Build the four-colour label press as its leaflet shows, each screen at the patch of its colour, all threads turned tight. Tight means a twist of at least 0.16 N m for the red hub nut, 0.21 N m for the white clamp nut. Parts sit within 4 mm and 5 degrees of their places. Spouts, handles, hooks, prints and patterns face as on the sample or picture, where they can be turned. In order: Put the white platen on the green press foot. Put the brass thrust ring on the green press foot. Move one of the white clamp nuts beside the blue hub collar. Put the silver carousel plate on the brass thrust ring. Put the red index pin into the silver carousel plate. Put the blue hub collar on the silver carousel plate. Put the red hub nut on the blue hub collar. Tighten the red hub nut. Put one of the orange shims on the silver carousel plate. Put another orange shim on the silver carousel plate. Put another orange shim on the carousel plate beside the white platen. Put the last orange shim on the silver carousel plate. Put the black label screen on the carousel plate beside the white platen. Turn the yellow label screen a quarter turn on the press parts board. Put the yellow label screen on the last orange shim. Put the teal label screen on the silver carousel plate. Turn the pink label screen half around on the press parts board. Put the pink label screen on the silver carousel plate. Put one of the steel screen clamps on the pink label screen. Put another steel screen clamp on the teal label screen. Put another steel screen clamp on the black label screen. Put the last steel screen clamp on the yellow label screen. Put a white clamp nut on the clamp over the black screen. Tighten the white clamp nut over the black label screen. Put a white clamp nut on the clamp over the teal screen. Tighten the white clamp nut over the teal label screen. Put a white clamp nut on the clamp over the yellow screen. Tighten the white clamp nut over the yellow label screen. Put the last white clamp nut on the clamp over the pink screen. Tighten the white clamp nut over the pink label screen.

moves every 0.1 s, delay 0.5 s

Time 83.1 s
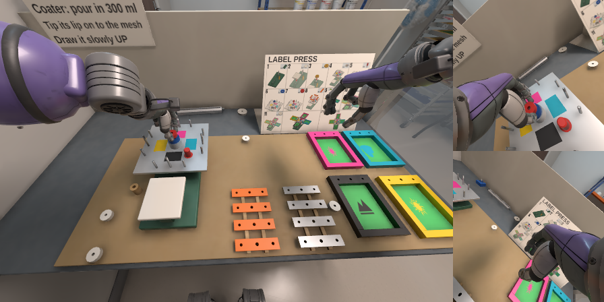C550 R569557330500600500470500595039t515520624i524574625m506573625r490540566e615549258 L457576334500600500497500400021t516471624i523435625m506434625r490459562e395506274 E497550

Re500499500 L499500501500540499500t500490497i499506498r500499498e499535508
L499500501500542499500m500505498e505538514
L500500501500547500500t500489497i499507498r500499499
L500500501499553500500t500486496i498508498m500507498
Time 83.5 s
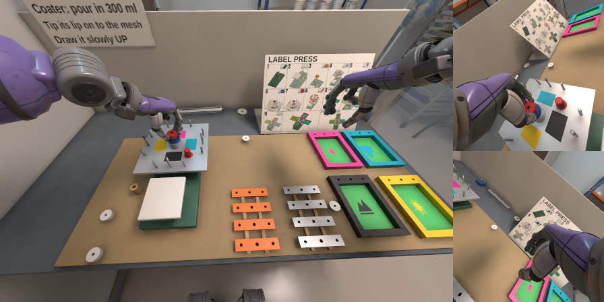C550 R569557330500600500470500595039t515520624i524574625m506573625r490540566e615549258 L457576334499600500438500421022t515471624i524435625m506434625r490458559e388509267 E497550

L500500501499557500500t501482495i498510497m499509497
L500500501500557500500t501482494e539505536
L500500501500558500500
L501499501500557501500t500483495e549496535
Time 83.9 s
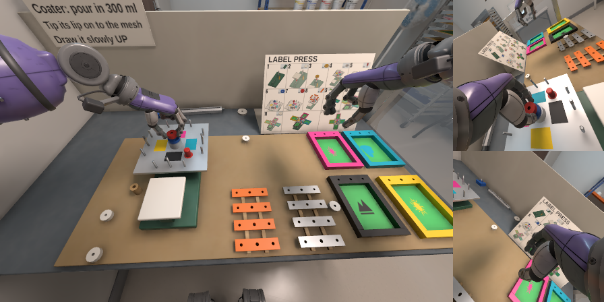C550 R569557330500600500470500595039t515520624i524574625m506573625r490540566e615549257 L457575334500600501405500468023t515472624i524434625m506433625r490457556e388520269 E497550

L501499501499557501500
L501499501500558501500e548491525
L501499500500557501500e542479517
L501499500500555502500t500486496i499509498m501507498e536477512
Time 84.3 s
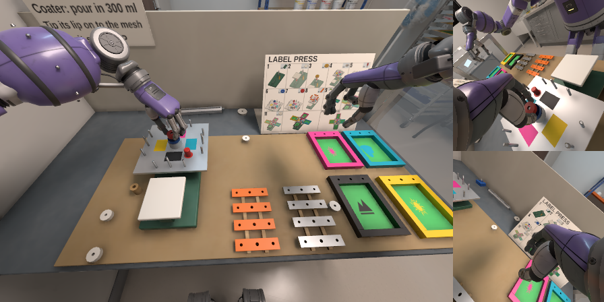C550 R569557330500600500470500595039t515520624i524574625m506573625r490540566e615549258 L457576334501600501411500546022t515471624i524434625m506434625r490457556e400526283 E497550

L501499500500539502500t500494498i500503499m500503499
Lt501500500i500499500m499500500e510493503
L500499500500486501500t500501500i500499500m499499500e499492499
L500499500500460500500t499501500i500498500m500498500
